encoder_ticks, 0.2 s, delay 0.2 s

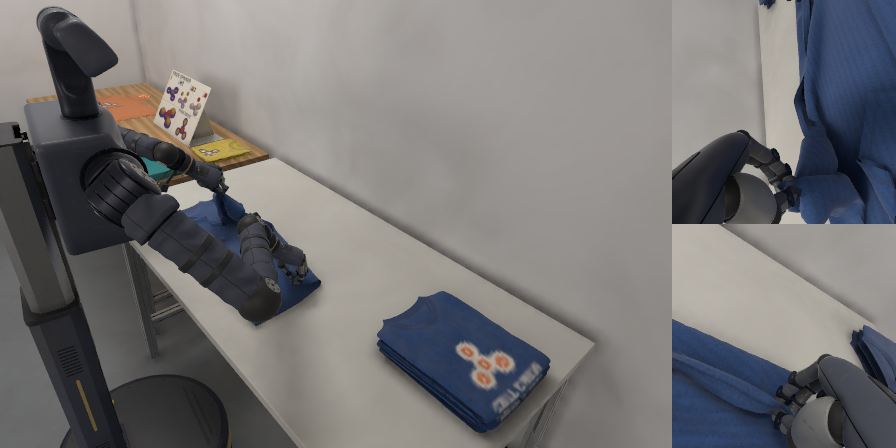R joints 40 35 -76 111 8 -89 91, 479 -133 29, 4 -1 -100, 95 -32 4, 0, tips 18 46 121, 23 59 126, 4 55 124, -12 53 122, -28 54 109. L joints -2 73 -30 137 11 -49 10, 428 289 132, 48 39 -79, -63 77 0, 0, tips 17 -44 122, 22 -57 125, 8 -53 123, -10 -43 56, -22 -42 51. Torso joints 752. Base. Camera -37 -1074 876, 49 70 -52, 83 -55 5
2506,2449,1186,3313,2140,1035,3082,0,18,46,121,23,59,126,4,55,124,-12,53,122,-28,54,109,2023,2883,1712,3608,2177,1491,2159,0,17,-44,122,22,-57,125,8,-53,123,-10,-43,56,-22,-42,51,752,0,0,2048

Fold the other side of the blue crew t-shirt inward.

2528,2474,1202,3326,2178,1065,3036,0,19,68,110,20,40,117,4,50,121,-12,53,122,-28,54,109,2023,2883,1712,3608,2177,1491,2159,0,19,-70,108,20,-40,118,5,-41,117,-10,-43,56,-21,-41,51,752,0,0,2048
